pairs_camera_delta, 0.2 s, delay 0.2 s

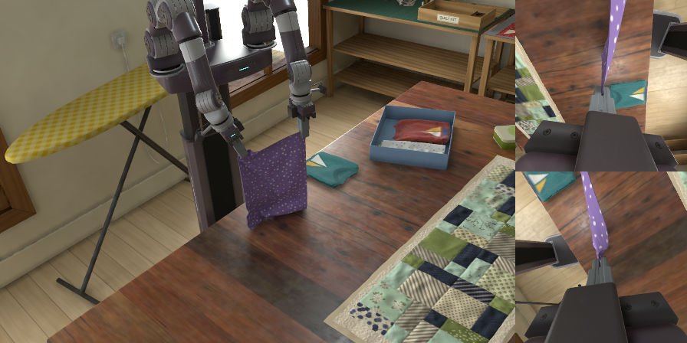R -49 -62 1653, 43 65 63, 40 48 -78, 2. L 156 -129 1720, 12 81 57, -41 -49 77, 2. Base. Camera 1214, -9 -82 -56

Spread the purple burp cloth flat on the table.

R: position x=+17 y=+44 z=-13 rotation rx=-0.4 ry=+0.0 rz=+0.2 grip=-2 | L: position x=+18 y=+43 z=-12 rotation rx=-0.3 ry=+0.1 rz=+0.0 grip=-1 | base forward=+0 left=+0 turn_left=+0.0
